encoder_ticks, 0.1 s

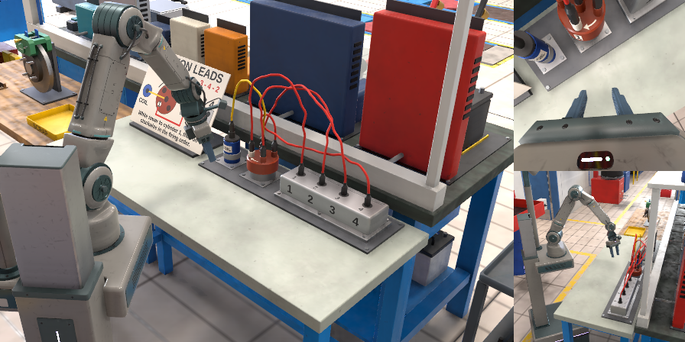R joints 24 23 -2 118 -22 29 61, 471 -247 133, 9 -27 -96, -93 -37 2, 46. Torso joints 532. Base. Camera -1117 -479 983, 87 5 -49, 6 -100 1
2319,2314,2024,3389,1793,2380,2743,46,532,0,0,2048

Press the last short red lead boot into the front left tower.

2429,2299,2128,3438,1939,2432,2593,50,532,0,0,2048
